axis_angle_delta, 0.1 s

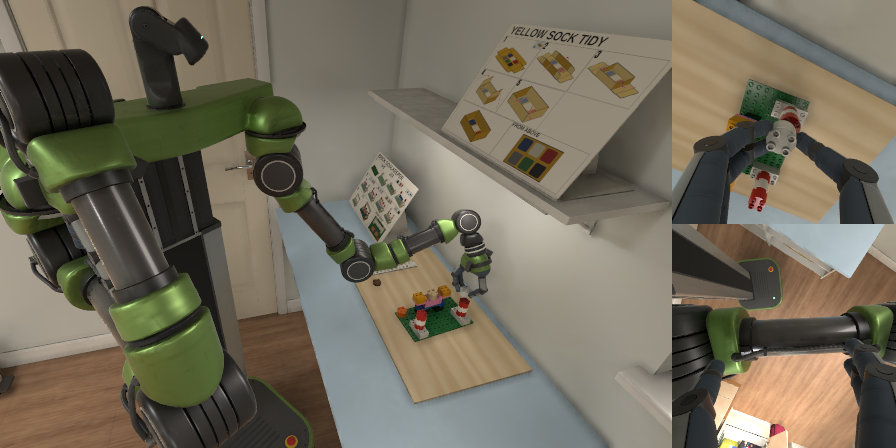R 248 -232 1394, 0 0 -100, 100 0 0, 126, tips 0 -75 146, 12 74 147, -12 74 147. L 496 609 913, -5 1 -100, 97 -23 -5, 22, tips 0 19 144, 12 -20 146, -12 -20 146. Base. Camera 726 -324 1699, -54 65 -54, 76 65 2

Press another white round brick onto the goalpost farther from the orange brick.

right position: 0.0 0.0 0.0; rotation: 0.65 -0.76 0.02 0.1
left position: 0.7 -0.4 -0.8; rotation: -0.83 -0.52 -0.20 0.3; gripper: 0.7; thumb: 0.0 -2.5 -1.2; index: 0.0 2.2 -0.9; middle: 0.0 2.1 -0.8
base: 0.0 0.0 0.0
